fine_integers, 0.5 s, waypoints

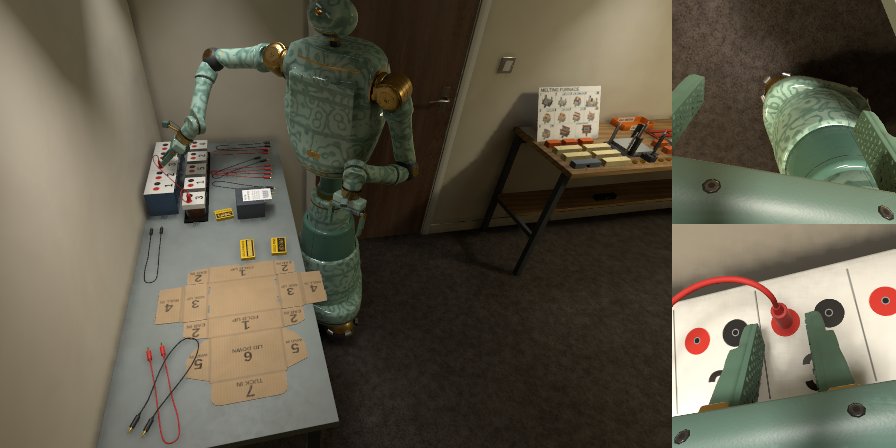R 388 -584 141, 51 -48 -71, -70 -71 -2, 32. L 283 236 121, 19 0 -98, 0 -100 0, 110. Base. Camera 1256 755 1036, -67 -38 -64, -53 84 6
38768,-58364,14123,24768,-10344,10237,3153,28308,23634,12139,31223,78,3052,11000,0,0,0

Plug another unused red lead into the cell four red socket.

29094,-49813,18000,30023,-10463,9663,3153,28246,23692,12137,31216,78,3057,11000,1,7,0
